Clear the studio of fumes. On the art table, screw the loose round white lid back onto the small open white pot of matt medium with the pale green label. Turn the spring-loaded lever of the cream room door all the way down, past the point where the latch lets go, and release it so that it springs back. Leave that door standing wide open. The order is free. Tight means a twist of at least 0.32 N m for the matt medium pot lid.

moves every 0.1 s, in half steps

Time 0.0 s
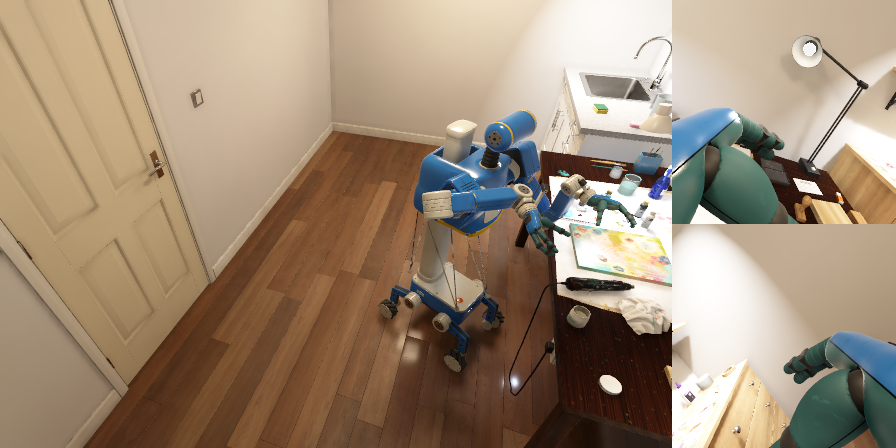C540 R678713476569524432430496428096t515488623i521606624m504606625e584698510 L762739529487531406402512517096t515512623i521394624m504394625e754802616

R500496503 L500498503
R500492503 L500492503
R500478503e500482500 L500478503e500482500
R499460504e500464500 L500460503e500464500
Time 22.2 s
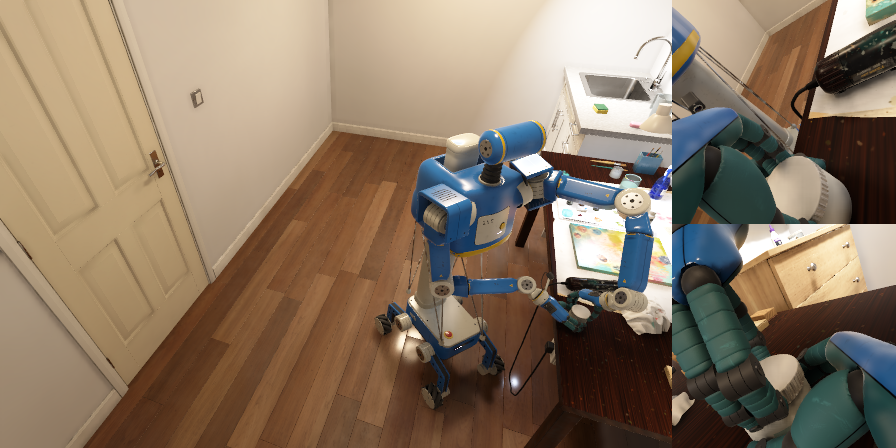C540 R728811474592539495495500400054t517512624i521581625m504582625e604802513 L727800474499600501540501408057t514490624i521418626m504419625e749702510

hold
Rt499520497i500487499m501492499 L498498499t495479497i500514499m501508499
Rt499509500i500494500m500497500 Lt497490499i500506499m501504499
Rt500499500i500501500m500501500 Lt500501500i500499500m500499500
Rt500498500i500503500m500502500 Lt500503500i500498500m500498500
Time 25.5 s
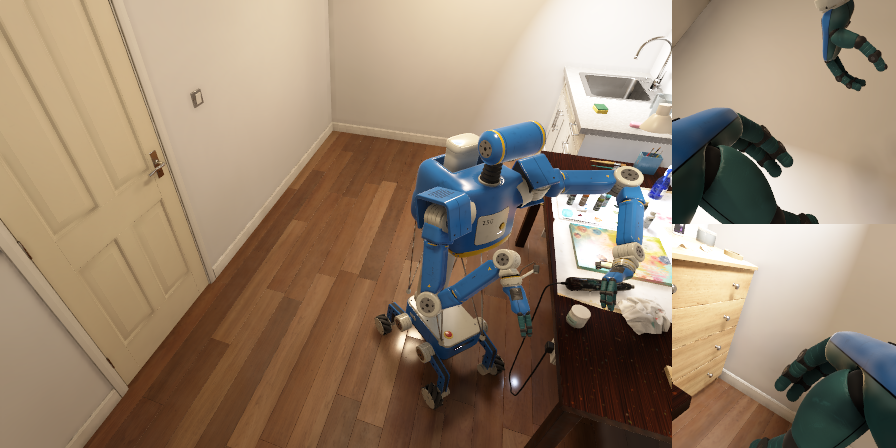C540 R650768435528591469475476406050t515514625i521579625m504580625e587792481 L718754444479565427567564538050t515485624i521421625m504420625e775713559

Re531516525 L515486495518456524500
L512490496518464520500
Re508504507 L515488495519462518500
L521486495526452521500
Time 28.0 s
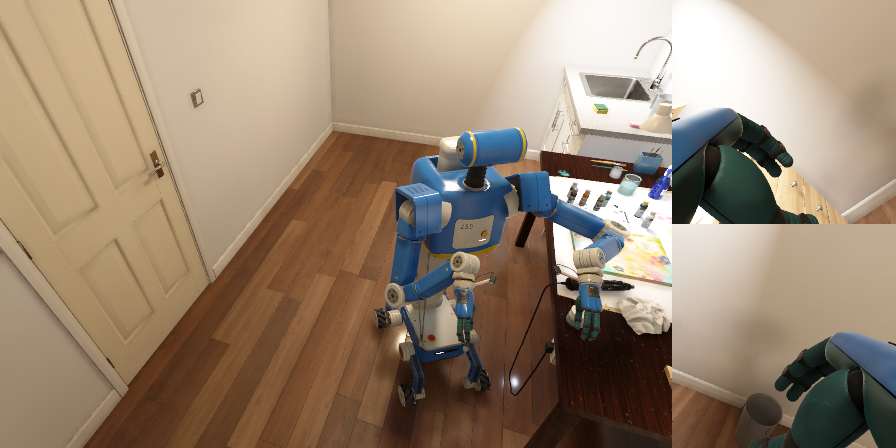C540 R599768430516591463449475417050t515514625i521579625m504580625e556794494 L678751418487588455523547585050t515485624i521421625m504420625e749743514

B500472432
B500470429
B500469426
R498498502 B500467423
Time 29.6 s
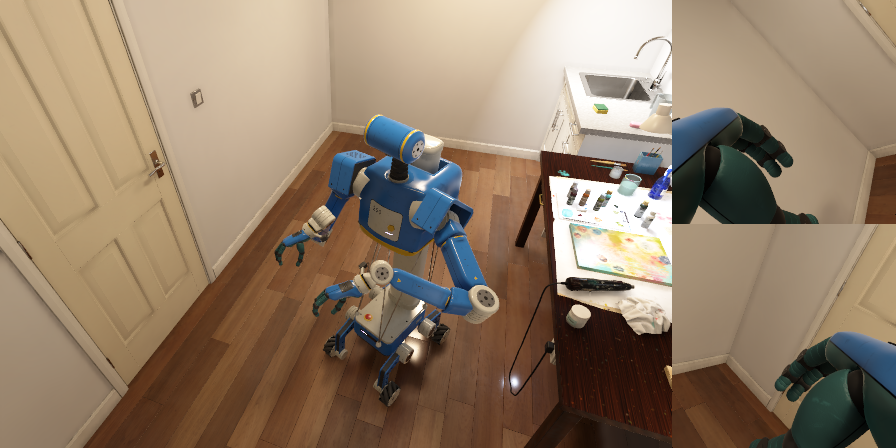C540 R449768517479591465403475495050t515514625i521579625m504580625e477794588 L484751445456588485583547529050t515485624i521421625m504420625e604743440

B500471430
B500473435
B500474438
B500476443
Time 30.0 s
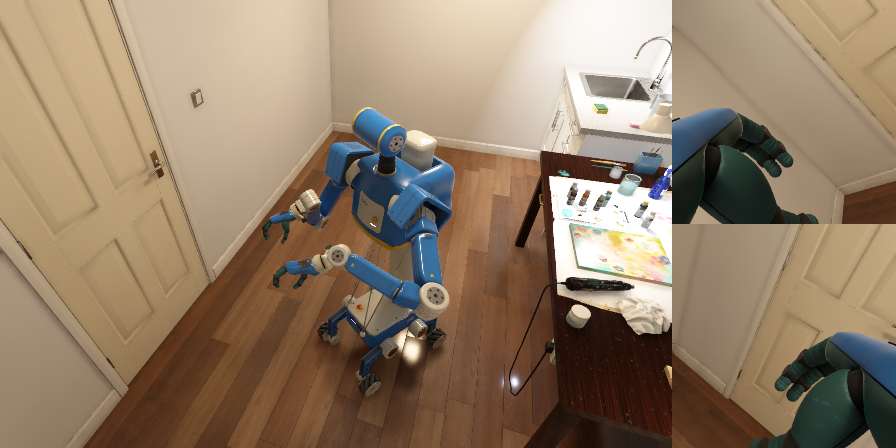C540 R432768551472591470404475514050t515514625i521579625m504580625e474794615 L452751474454588494588547512050t515485624i521421625m504420625e568743444

B500478447
B501480453
B501483459
B501485465
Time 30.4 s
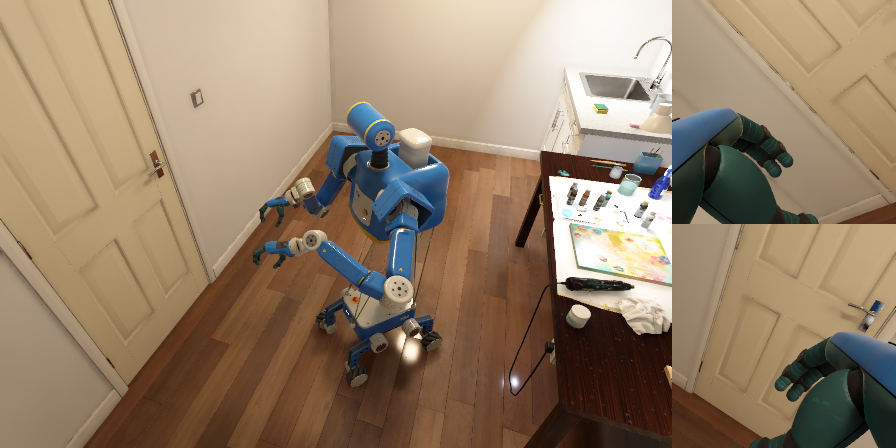C540 R424768578468591475407475528050t515514625i521579625m504580625e476794634 L432751498453588501588547498050t515485624i521421625m504420625e543743452

B500488471
B500491477
B500493483
B501495490
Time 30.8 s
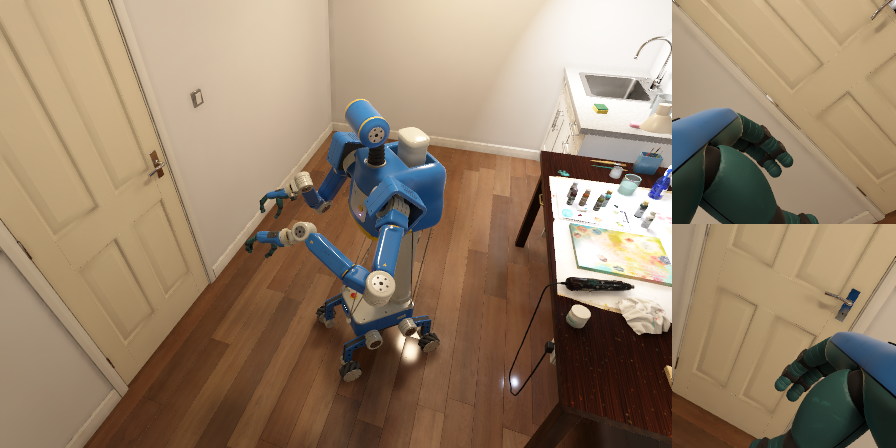C540 R422768591466591477410475535050t515514625i521579625m504580625e477794644 L424751512453588504588547492050t515485624i521421625m504420625e532743457

B500498496
hold
hold
hold
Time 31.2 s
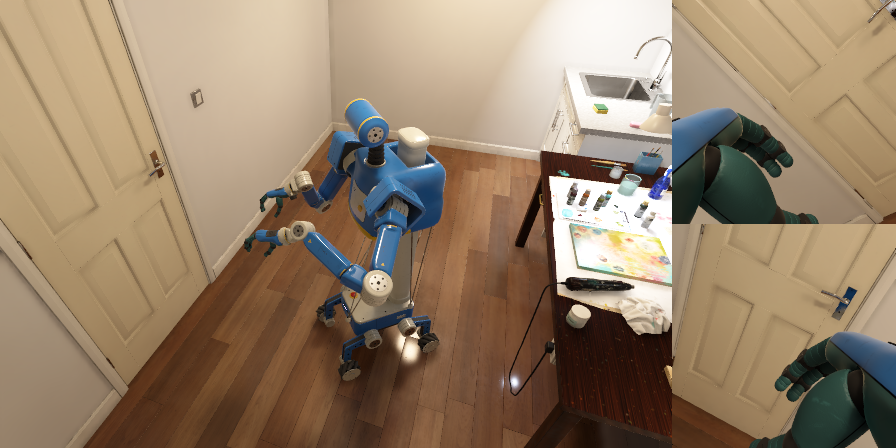C540 R422768592466591477410475536050t515514625i521579625m504580625e478794645 L424751513453588505588547491050t515485624i521421625m504420625e531743457

hold
hold
hold
B503496499
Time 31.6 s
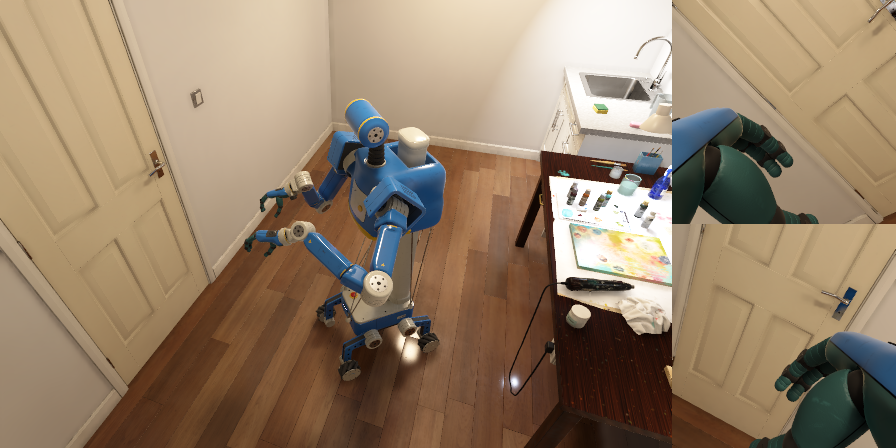C540 R422768592466591478410475536050t515514625i521579625m504580625e477794645 L424751512453588505588547491050t515485624i521421625m504420625e531743457

B507490496
B512482493
B516474490
B521467488
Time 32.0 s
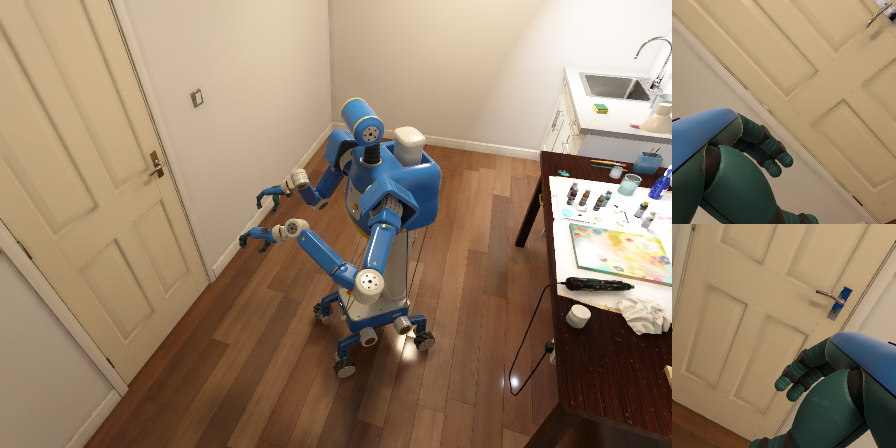C540 R416767599465591479411475537050t515514625i521579625m504580625e472794652 L416751519453588506587547490050t515485624i521421625m504420625e520743463

B525462486
B528457484
B531452482
B534447480
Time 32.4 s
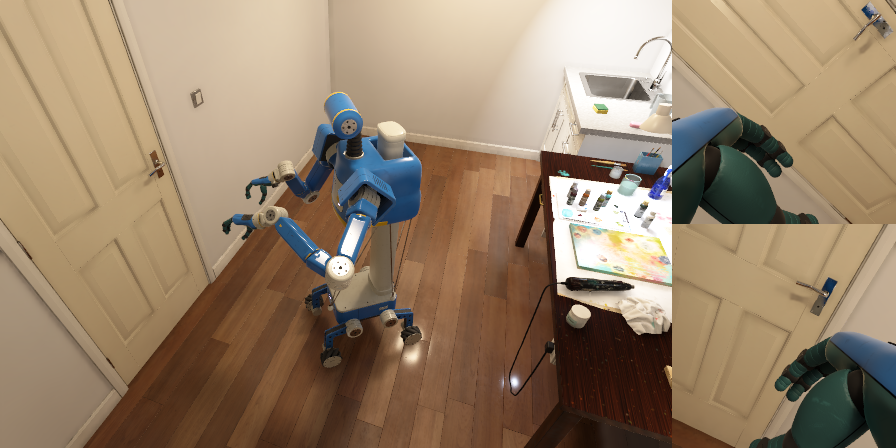C540 R398768620464591480413475542050t515514625i521579625m504580625e457794670 L395751540453588508587547485050t515485624i521421625m504420625e497743479

B536445480
B537443479
B538441478
B537442478
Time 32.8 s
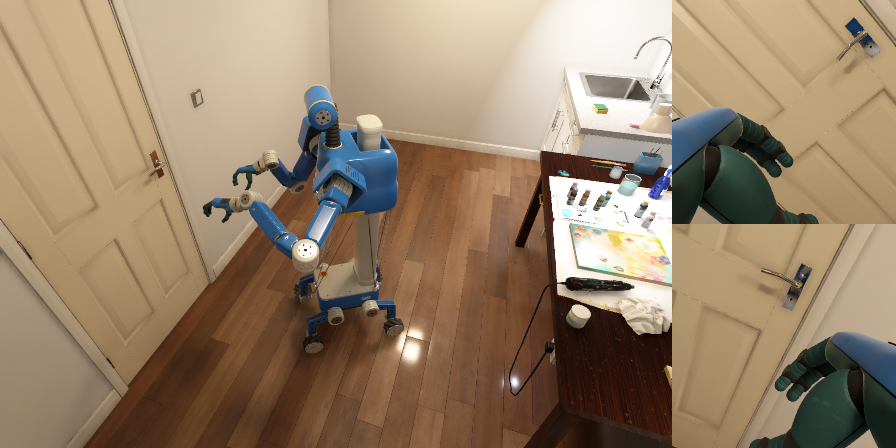C540 R377768648463591482415475547050t515514625i521579625m504580625e439794694 L368751569454588511586547480050t515485624i521421625m504420625e466743501

B536443478
B535445479
B533449481
B531453482
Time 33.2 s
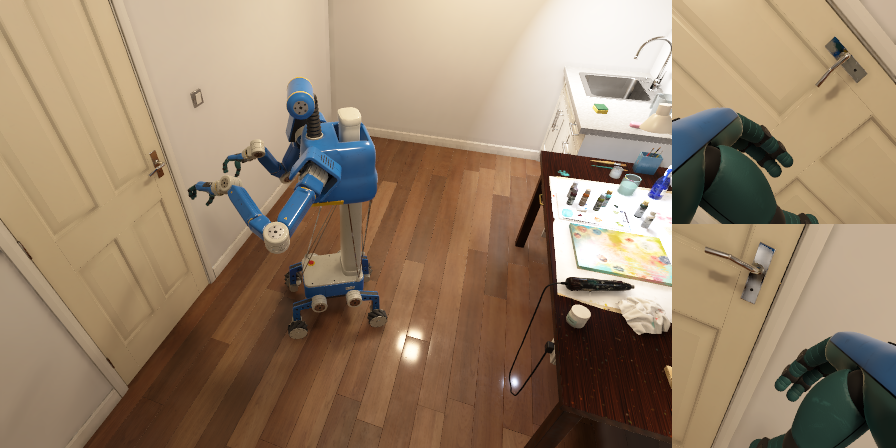C540 R358768678462591484419476553050t515514625i521579625m504580625e423794718 L344751599455588514585547474050t515485624i521421625m504420625e439743524

B528457484
B524462486
B520469488
B516476491
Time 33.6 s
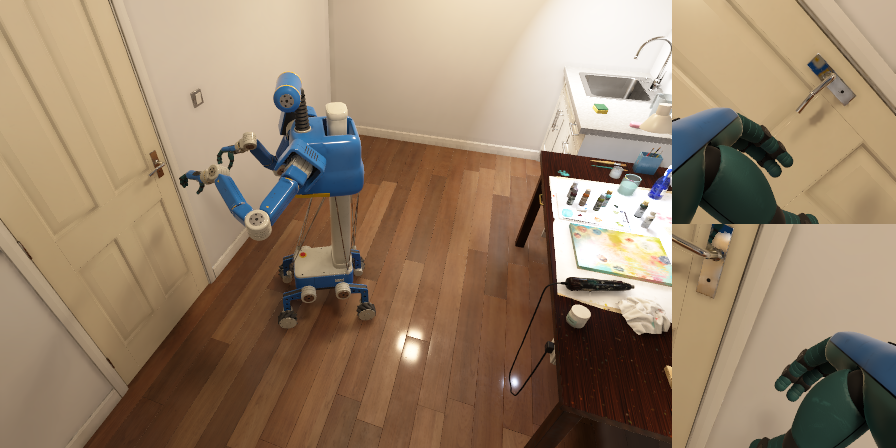C540 R346768699462591486421476556050t515514625i521579625m504580625e413794736 L329751621456588515583547471050t515485624i521421625m504420625e420743541

B511483494
B506490496
hold
hold
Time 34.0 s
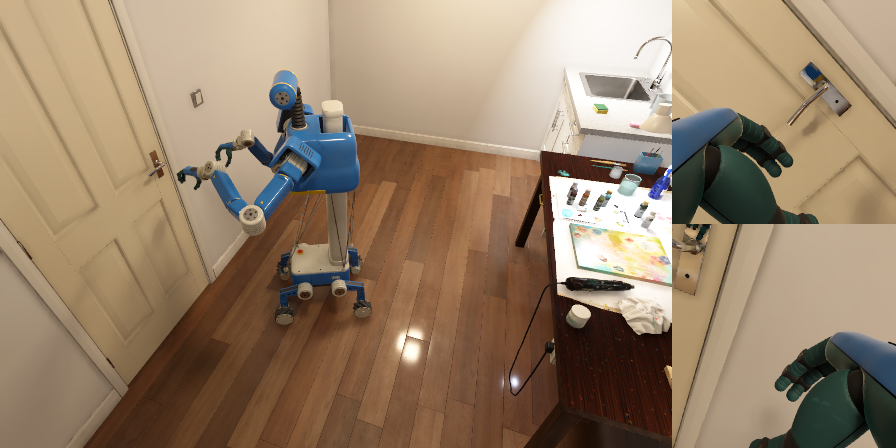C540 R343768705462591486422476557050t515514625i521579625m504580625e410794741 L325751627456588516583547469050t515485624i521421625m504420625e415743546

hold
hold
hold
hold
